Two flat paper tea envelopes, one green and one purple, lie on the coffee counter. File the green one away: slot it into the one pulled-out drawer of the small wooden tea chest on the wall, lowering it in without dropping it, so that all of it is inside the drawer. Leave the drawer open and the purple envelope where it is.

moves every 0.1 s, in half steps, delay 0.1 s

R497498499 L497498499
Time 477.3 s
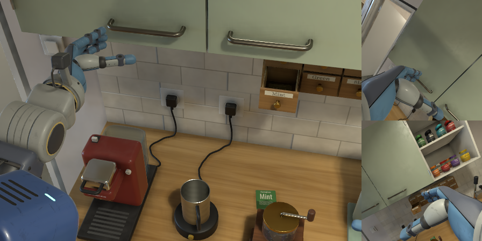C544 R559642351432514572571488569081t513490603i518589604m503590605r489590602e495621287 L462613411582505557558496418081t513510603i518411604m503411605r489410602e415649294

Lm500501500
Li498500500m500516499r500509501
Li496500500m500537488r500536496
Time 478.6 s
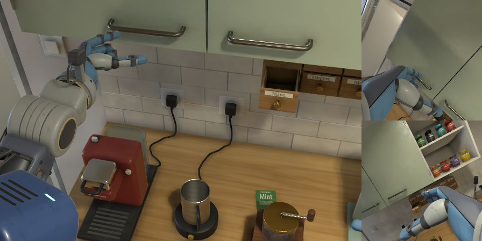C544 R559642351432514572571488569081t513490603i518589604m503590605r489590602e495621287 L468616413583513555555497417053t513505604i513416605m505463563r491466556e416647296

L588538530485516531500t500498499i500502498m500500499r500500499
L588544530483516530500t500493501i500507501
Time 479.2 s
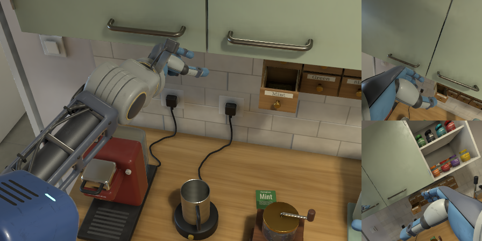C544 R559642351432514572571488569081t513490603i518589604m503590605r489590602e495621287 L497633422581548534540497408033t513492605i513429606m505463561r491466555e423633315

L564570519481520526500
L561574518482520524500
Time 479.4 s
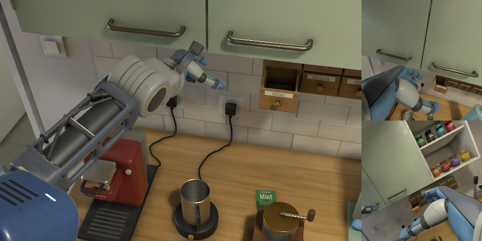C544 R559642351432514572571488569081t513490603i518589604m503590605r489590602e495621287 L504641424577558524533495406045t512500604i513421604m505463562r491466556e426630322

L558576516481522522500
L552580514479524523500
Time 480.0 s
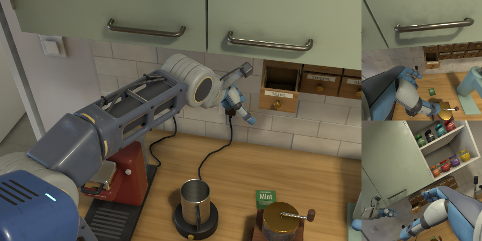C544 R559642351432514572571488569081t513490603i518589604m503590605r489590602e495621287 L521668427562578491511479403047t513501604i513420604m505463563r491466556e439623341

L527588507481528515500
L525588506480528514500
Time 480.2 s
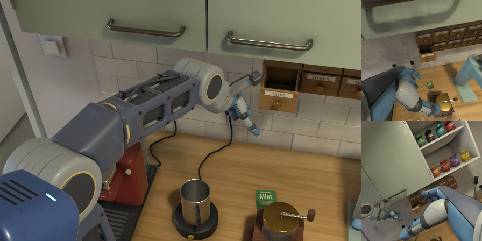C544 R559642351432514572571488569081t513490603i518589604m503590605r489590602e495621287 L524678428556580479503472404047t513502604i513420604m505463563r491466556e446622347

L520588506481530511500
L517588508482532508500
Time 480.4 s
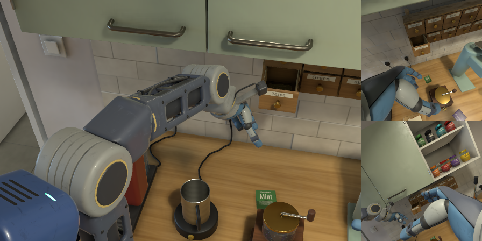C544 R559642351432514572571488569081t513490603i518589604m503590605r489590602e495621287 L527688428549581467495465407047t513502604i513420604m505463563r491466556e457621351

L512588512485532507500
L511588515486534504500
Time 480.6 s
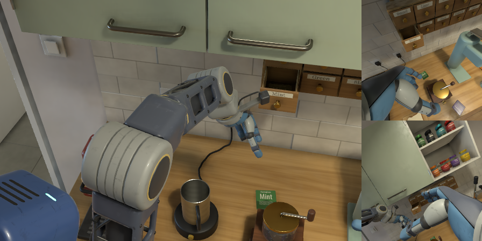C544 R559642351432514572571488569081t513490603i518589604m503590605r489590602e495621287 L529697429542580456485458410047t513502604i513420604m505463563r491466556e471622354

L507588516487534501500
L505588522488536499500
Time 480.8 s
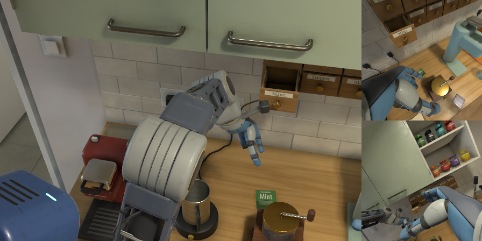C544 R559642351432514572571488569081t513490603i518589604m503590605r489590602e495621287 L530707430534578447475454415047t513502604i513420604m505463563r491466556e483626360

L503588527492536497500
L502586530497536493500e555556583
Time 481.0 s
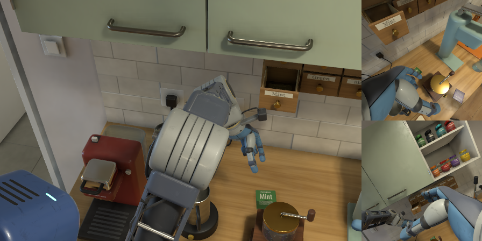C544 R559642351432514572571488569081t513490603i518589604m503590605r489590602e495621287 L530717433527575440463450421047t513502604i513420604m505463563r491466556e491630368

L504582533500536491500
L504580538505536491500
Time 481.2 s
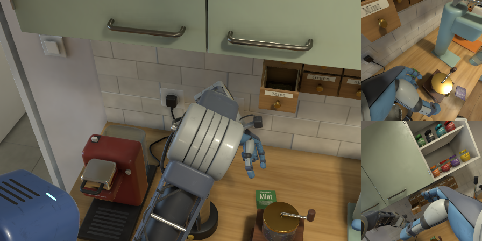C544 R559642351432514572571488569081t513490603i518589604m503590605r489590602e495621287 L531726436521574436452451428047t513502604i513420604m505463563r491466556e497636377

L505576540508536490500
L506574541510534489500
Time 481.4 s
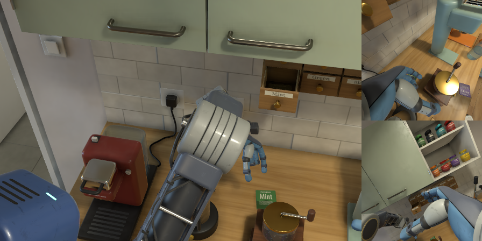C544 R559642351432514572571488569081t513490603i518589604m503590605r489590602e495621287 L531735441515575435441454434047t513502604i513420604m505463563r491466556e501643386

L506570541513534490500
L508568542515534489500
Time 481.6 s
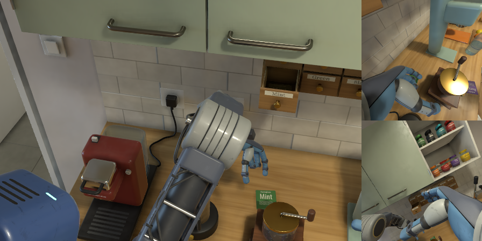C544 R559642351432514572571488569081t513490603i518589604m503590605r489590602e495621287 L532743445509576436431459441047t513502604i513420604m505463563r491466556e502649394

L510566542515532489500
L512566541517530490500
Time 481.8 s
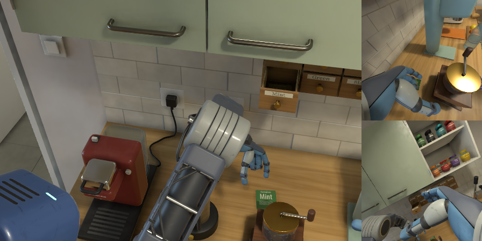C544 R559642351432514572571488569081t513490603i518589604m503590605r489590602e495621287 L533751450504579439422465448047t513502604i513420604m505463563r491466556e503656400

L514562540519530489500e508562542
L516560539519530489500
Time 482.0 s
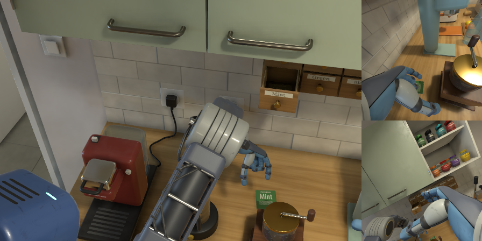C544 R559642351432514572571488569081t513490603i518589604m503590605r489590602e495621287 L534758455501583444415471456047t513502604i513420604m505463563r491466556e503663406

L517558538519530489500
L518558536521530488500
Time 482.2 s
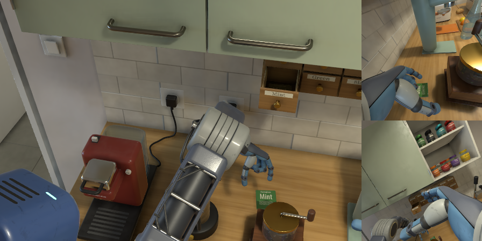C544 R559642351432514572571488569081t513490603i518589604m503590605r489590602e495621287 L536765459498587450409477464047t513502604i513420604m505463563r491466556e504670410

L520556535522530490500
L522554534522528490500
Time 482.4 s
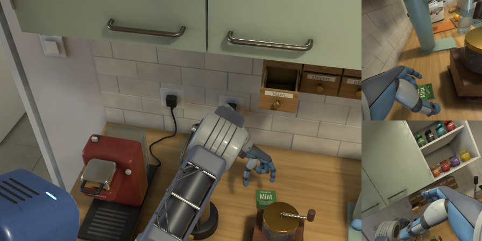C544 R559642351432514572571488569081t513490603i518589604m503590605r489590602e495621287 L538771464497590457405484473047t513502604i513420604m505463563r491466556e504676414

L525552530522528490500
L524550529522528490500
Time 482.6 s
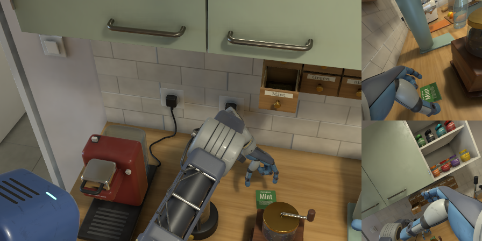C544 R559642351432514572571488569081t513490603i518589604m503590605r489590602e495621287 L541778468496594465402489483047t513502604i513420604m505463563r491466556e504683417

L525548526522526490500
L522544525522524490500
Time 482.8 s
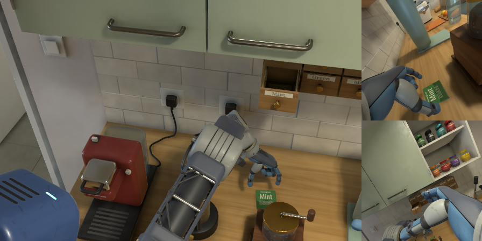C544 R559642351432514572571488569081t513490603i518589604m503590605r489590602e495621287 L544783471496596473400494493047t513502604i513420604m505463563r491466556e504690419

L520536520519522489500
L516526515515516493500
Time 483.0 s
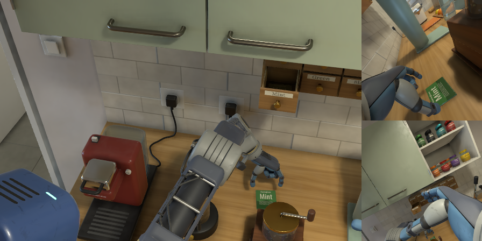C544 R559642351432514572571488569081t513490603i518589604m503590605r489590602e495621287 L547788474497598481400498501047t513502604i513420604m505463563r491466556e503696421

L510514508509510496500
hold
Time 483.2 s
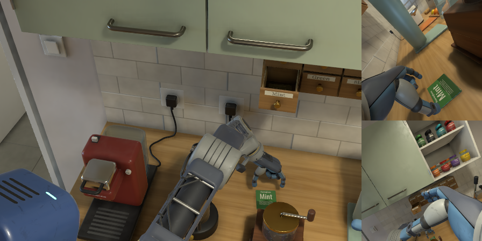C544 R559642351432514572571488569081t513490603i518589604m503590605r489590602e495621287 L548791476498599485400499506047t513502604i513420604m505463563r491466556e503700422

L499500498
hold
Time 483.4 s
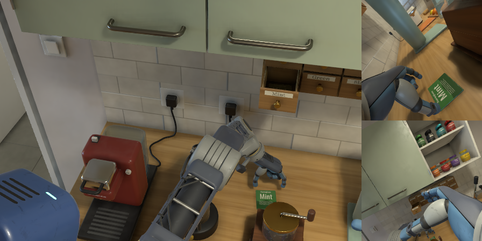C544 R559642351432514572571488570081t513490603i518589604m503590605r489590602e495621287 L549791476499599486400500508047t513502604i513420604m505463563r491466556e503702422

hold
hold
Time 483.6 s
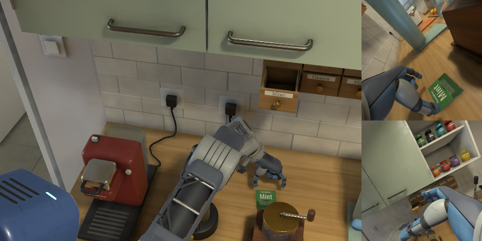C544 R559642351432514572571488570081t513490603i518589604m503590605r489590602e495621287 L549791476499599486400500507047t513502604i513420604m505463563r491466556e503702422

hold
L497494497
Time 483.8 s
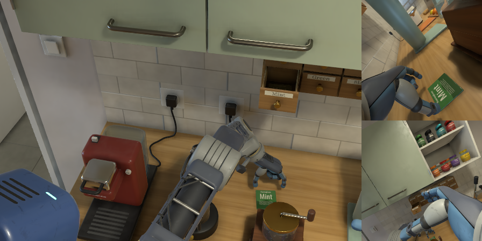C544 R559642351432514572571488570081t513490603i518589604m503590605r489590602e495621287 L549791476499599486400500507047t513502604i513420604m505463563r491466556e503702422

hold
hold
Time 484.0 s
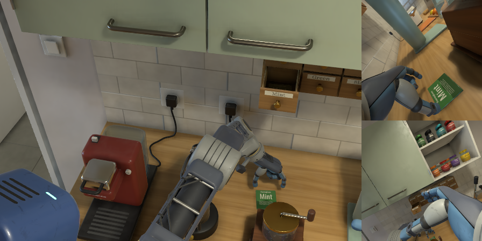C544 R559642351432514572571488570081t513490603i518589604m503590605r489590602e495621287 L548791476499599486400500507047t513502604i513420604m505463563r491466556e503701422

L497502499
L494516501
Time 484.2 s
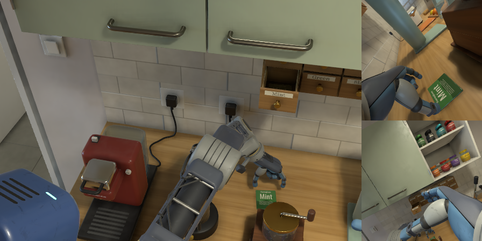C544 R559642351432514572571488570081t513490603i518589604m503590605r489590602e495621287 L548791476499599486400500507047t513502604i513420604m505463563r491466556e503701422

L493532503
L491538504
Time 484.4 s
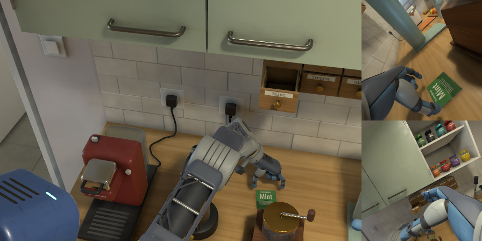C544 R559642351432514572571488570081t513490603i518589604m503590605r489590602e495621287 L548793476499599486400500507047t513502604i513420604m505463563r491466556e502702423

L493534503
L495524502
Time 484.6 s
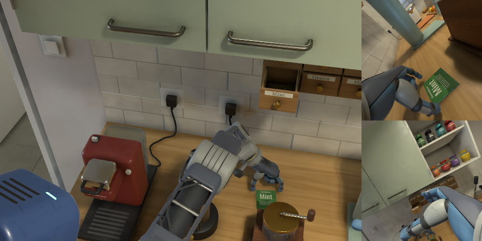C544 R559642351432514572571488570081t513490603i518589604m503590605r489590602e495621287 L547798477499599486400500507047t513502604i513420604m505463563r491466556e502707423

L497516499
hold
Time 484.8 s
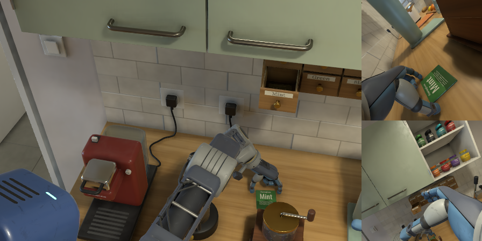C544 R559642351432514572571488570081t513490603i518589604m503590605r489590602e495621287 L547800477499599486400500507047t513502604i513420604m505463563r491466556e501710424

hold
Lt498499500
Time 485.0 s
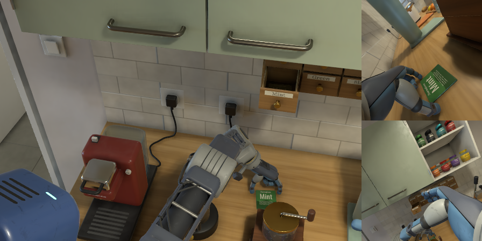C544 R559642351432514572571488570081t513490603i518589604m503590605r489590602e495621287 L547801477499599486400500507048t513502604i513420604m505463563r491466556e501711424

Lt497499499
hold
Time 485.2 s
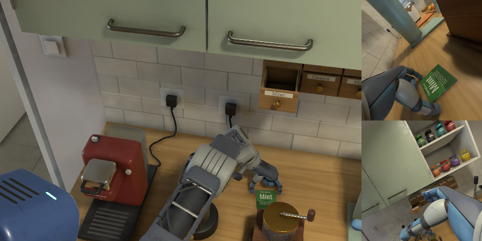C544 R559642351432514572571488570081t513490603i518589604m503590605r489590602e495621287 L547801477499599486400500507047t513502604i513420604m505463563r491466556e501711424

hold
L499504498t501495496i500507491
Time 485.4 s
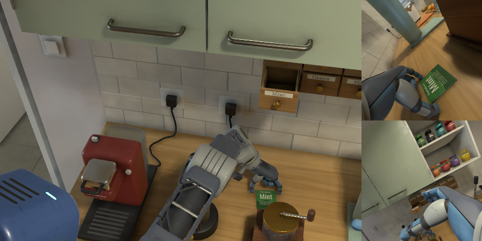C544 R559642351432514572571488570081t513490603i518589604m503590605r489590602e495621287 L547801477499599486400500507047t511501603i513420604m505463563r491466556e501710424

L501508497t502491490i500510488
L501510497t502490496i500504499m500500499r500500499
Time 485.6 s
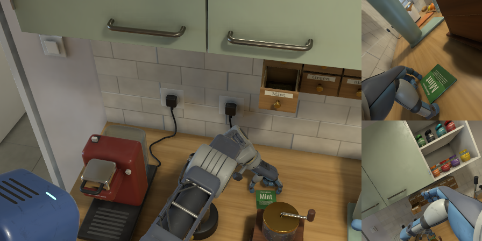C544 R559642351432514572571488570081t513490603i518589604m503590605r489590602e495621287 L547801477499599486400500507043t512500601i513426600m505463563r491466556e501711424

L502506499t501493498i500503501m500500498r500500498
L499504498t500496502i500502503m500500497r500500497
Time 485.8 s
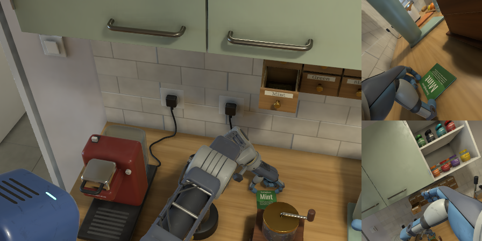C544 R559642351432514572571488570081t513490603i518589604m503590605r489590602e495621287 L547802477499599486400500507037t513495596i513427598m505463562r491466555e501712424

Lt499495499i500506497m500500497
Lr500500498
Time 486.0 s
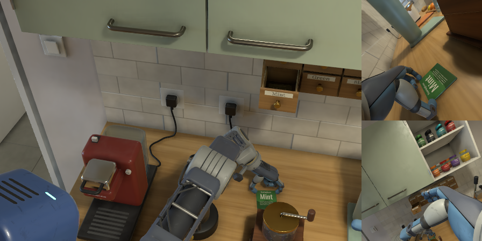C544 R559642351432514572571488570081t513490603i518589604m503590605r489590602e495621287 L547802477499599486400500507037t514495597i513428598m505463560r491466553e501712424

Lm500500498r500499498
hold
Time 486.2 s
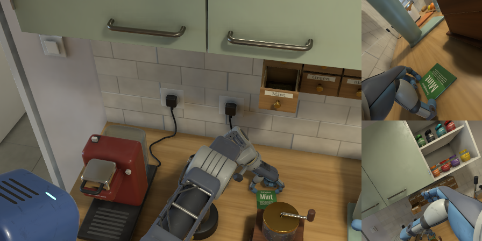C544 R559642351432514572571488570081t513490603i518589604m503590605r489590602e495621287 L547802477499599486400500507036t513495596i513428596m505463559r491466552e501712424

Lt500494500
hold
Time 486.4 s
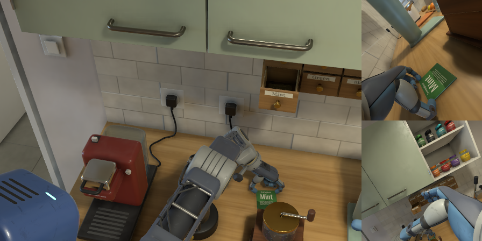C544 R559642351432514572571488570081t513490603i518589604m503590605r489590602e495621287 L547802477499599486400500507036t513495596i512429596m505463558r491465551e501712424

Lt500492499i501506499m500500499r500500499
L499500498
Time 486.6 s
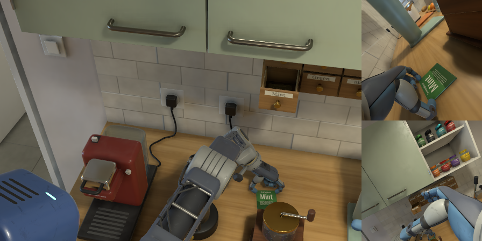C544 R559642351432514572571488570081t513490603i518589604m503590605r489590602e495621287 L547802477499599486400500507036t513495596i513429596m505463558r491465551e501712424

L497482499t500490499i501507499m500500498r500500498e509488496
L491458500503498501500i501508499m500500498r500499498
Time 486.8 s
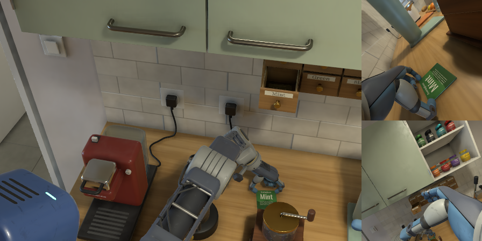C544 R559642351432514572571488570081t513490603i518589604m503590605r489590602e495621287 L547802477499599486400500507035t513494595i513429596m505463557r491465550e501712424

L468438512510496508500t500489499i501510499
L439432521518494516500t500489499i501511498m500499498r500499499
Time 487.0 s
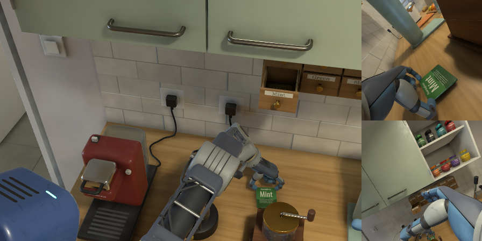C544 R559642351432514572571488570081t513490603i518589604m503590605r489590602e495620287 L546797478498599488400499506035t513494595i513429596m505463556r491465549e502708423

L426426521525492522500
L426424512529492524500
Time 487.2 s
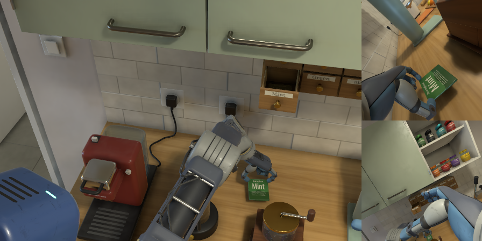C544 R559642351432514572571488570081t513490603i518589604m503590605r489590602e495620287 L538790481492600496400492503035t513493595i513429596m505463555r491464549e502698422

L435420497529494524500t500488499i501512498m500500499r500500499
L441414485529496524500e518396439
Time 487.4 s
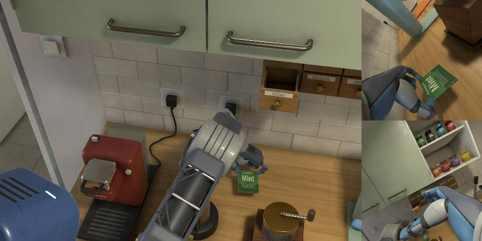C544 R559642351432514572571488570081t513490603i518589604m503590605r489590602e495620287 L530781482483598506402483499035t513493595i513429596m505462554r491464548e503686419

L452410471530498523500
L464410459530498523500
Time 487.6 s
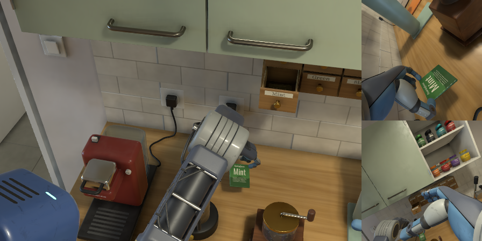C544 R559642351432514572571488570081t513490603i518589604m503590605r489590602e495621287 L524772481474595517403475495035t513493595i513429596m505462553r491464548e505674412

L473408451531500521500
L483408444533504520500
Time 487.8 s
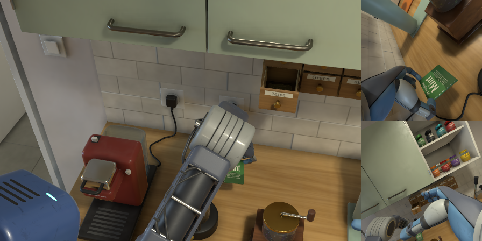C544 R559642351432514572571488570081t513490603i518589604m503590605r489590602e495621287 L521762476467590527406468491035t513493595i513429596m505462553r491464548e506663404

L493408442534506517500
L501410440534508513500
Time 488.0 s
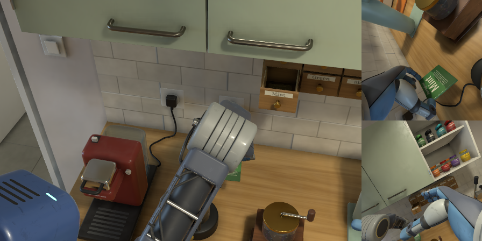C544 R559642351432514572571488570081t513490603i518589604m503590605r489590602e495621287 L519752471462583539408463489035t513493595i513429596m505462553r491464548e505652394

L507414442535508508500
L512418449533508505500
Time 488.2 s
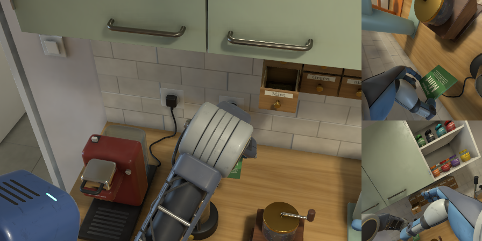C544 R559642351432514572571488570081t513490603i518589604m503590605r489590602e495621287 L519742465460576551409461486035t513493595i513429596m505462553r491464548e502643384

L514428458529508502500
L514438467528510498500
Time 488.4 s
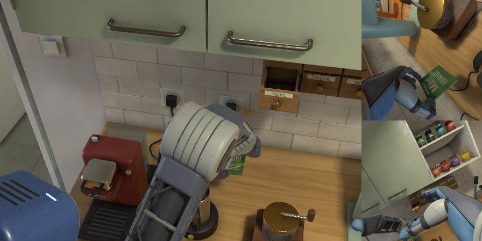C544 R559642351432514572571488570081t513490603i518589604m503590605r489590602e495621287 L521734460461569561409462484035t513493595i513429596m505462553r491464548e495635376

L515438471527510497500
L521428473530512493500
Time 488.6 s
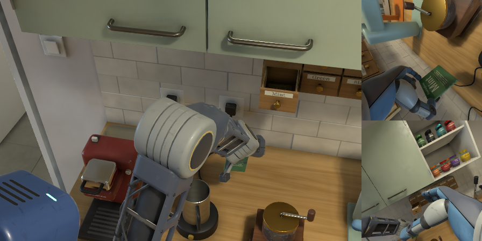C544 R559642351432514572571488570081t513490603i518589604m503590605r489590602e495621287 L522727457464562569408464484035t513493595i513429596m505462553r491464548e486631374

L529422472531514490500
L529420476531514486500
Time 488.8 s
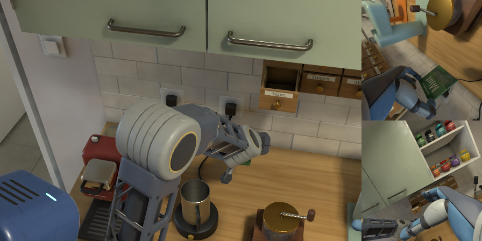C544 R559642351432514572571488570081t513490603i518589604m503590605r489590602e495621287 L526719454469555578406469485035t513493595i513429596m505462553r491464548e480628371

L530420480532516483500
L530418484529516482500
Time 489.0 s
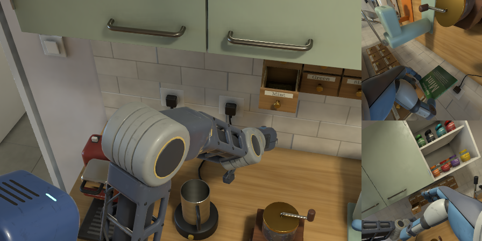C544 R559642351432514572571488570081t513490603i518589604m503590605r489590602e495621287 L529710452476547585404476487035t513493595i513429596m505462553r491464548e476625367

L530418489528516480500t501488499m500500499r500500499
L529416491528518480500
